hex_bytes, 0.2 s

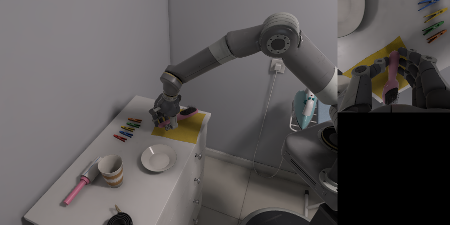R -52 776 868, -17 97 15, -60 -23 77, 20, tips 0 -21 175, 30 18 177, 0 22 178, -30 21 178. Camera 829, -3 63 77, 100 4 0

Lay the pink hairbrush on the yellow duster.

7FF7DF88E800800800F6D800800800800800800800800800800800800
